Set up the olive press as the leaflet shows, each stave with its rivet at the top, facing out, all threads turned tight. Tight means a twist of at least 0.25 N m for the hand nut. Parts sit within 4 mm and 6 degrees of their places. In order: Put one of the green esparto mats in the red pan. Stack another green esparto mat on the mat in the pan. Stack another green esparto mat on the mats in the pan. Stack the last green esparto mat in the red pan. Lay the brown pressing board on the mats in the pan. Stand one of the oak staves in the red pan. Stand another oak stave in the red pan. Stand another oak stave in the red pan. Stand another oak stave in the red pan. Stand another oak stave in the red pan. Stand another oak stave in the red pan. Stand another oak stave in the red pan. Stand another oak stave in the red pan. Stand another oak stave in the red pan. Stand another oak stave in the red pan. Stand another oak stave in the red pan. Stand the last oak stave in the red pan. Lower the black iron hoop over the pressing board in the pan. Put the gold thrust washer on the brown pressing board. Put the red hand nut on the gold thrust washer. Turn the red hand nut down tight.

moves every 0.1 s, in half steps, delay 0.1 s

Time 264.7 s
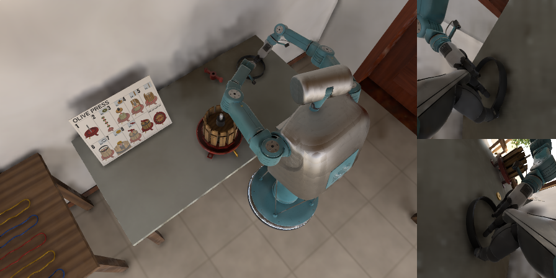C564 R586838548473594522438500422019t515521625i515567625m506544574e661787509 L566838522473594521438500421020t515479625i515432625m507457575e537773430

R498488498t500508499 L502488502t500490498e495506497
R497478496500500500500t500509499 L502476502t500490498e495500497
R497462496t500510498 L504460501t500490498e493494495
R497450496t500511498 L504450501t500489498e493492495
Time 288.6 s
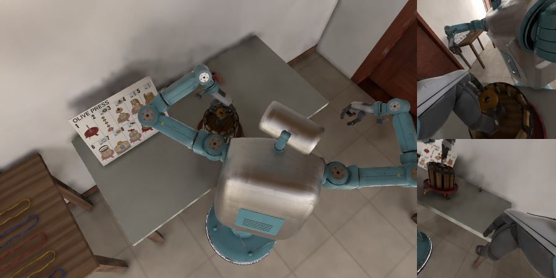C564 R673790415472594481442500582014t515526624i515567625m506544574e708763338 L525782418492596474401496515027t516482607i516424607m507455563e448762403

L500514500
L500512500
L500508500
hold
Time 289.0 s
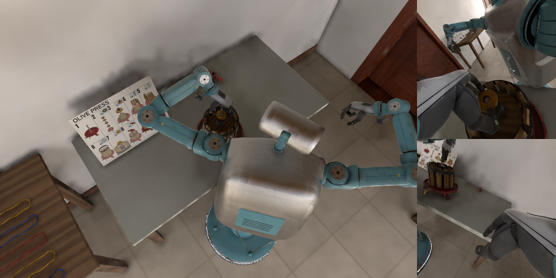C564 R673790415472594481442500582014t515526624i515567625m506544574e708763338 L525785418492596474401496515027t516482607i516424607m507455563e448763402

hold
hold
L500510500
L500520500
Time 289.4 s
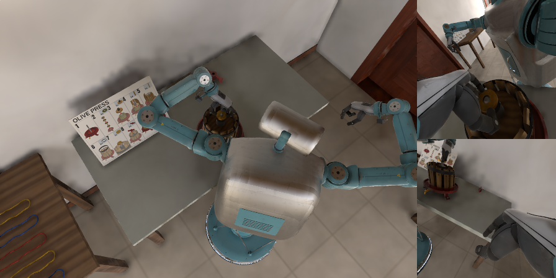C564 R673790415472594481442500582014t515526624i515567625m506544574e708763338 L525787418492596475401496515027t516482607i516424607m507455563e448763402

L500526500
L500528500
L500522500
L500514500t501494498i500505499
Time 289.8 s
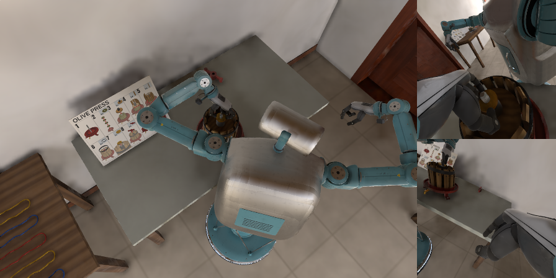C564 R673791415472594481442500582014t515526624i515567625m506544574e708763338 L525792417492596474401496516027t516482607i516424607m507455563e447764401

Lt500498500i500502500
L500502500t500501500i500499500
Lt499502500
Lt499502500i500499500
Lt499502502i499498502
Lt499506506i499494507m500500502
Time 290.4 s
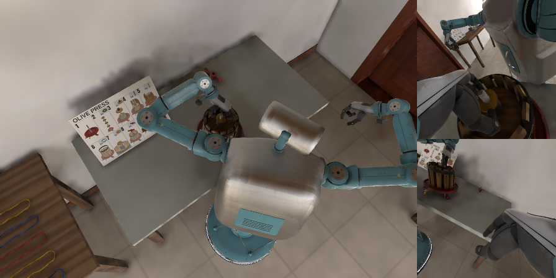C564 R673791415472594481442500582014t515526624i515567625m506544574e708763338 L525793418492596475401496515030t516484608i516422608m507455563e447764400

Lt499509512i499489515m500501506
Lt501509513i500491513m500502507
Lt500505509m500501507
Lt500502504m500500505
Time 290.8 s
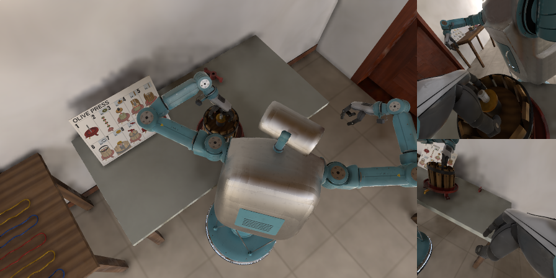C564 R673791415472594481442500582014t515526624i515567625m506544574e708763338 L525793418492596475401496515045t515494621i515410623m507457570e447764400

hold
hold
Lt500501500
Lm499500501
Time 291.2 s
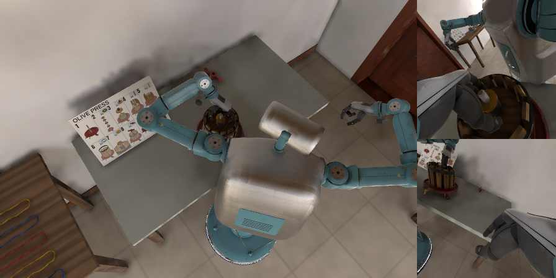C564 R673791415472594481442500582014t515526624i515567625m506544574e708763338 L525793418492596475401496515046t515495623i515411623m507457573e447764400

Lt500501500
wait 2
L500486502
L501472504
L501454506
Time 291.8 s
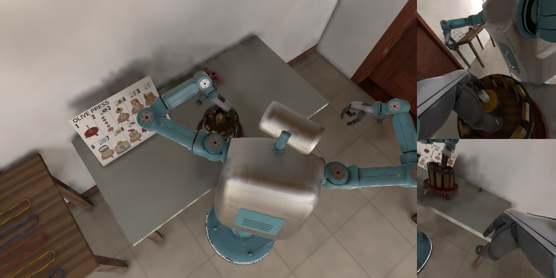C564 R673790415472594481442500582014t515526624i515567625m506544574e708763338 L525792418492596474401496516047t515495623i515411623m506457574e447764400

L501444506
Re502500500 L503450504e509482514
L502464502
L500480502
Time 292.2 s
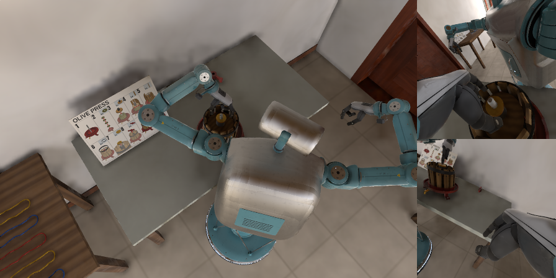C564 R673790415472594481442500582014t515526624i515567625m506544574e708763338 L525782419492596475401496515047t515495623i515411624m506457574e449761404

hold
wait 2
Li500499501m500500501
Lt500504501i501495502m500499512
Lt500510502i503490502m499489532
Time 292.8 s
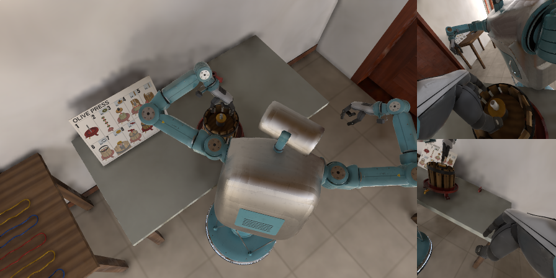C564 R673791415472594481442500582014t515526624i515567625m506544574e708763338 L525779419492596475401496515047t515495623i515410624m506457574e449760405

Lt500513501i505490501m498460546
Lt500512499i505491499m499441536
Li503494498m500450516
Lm500477502
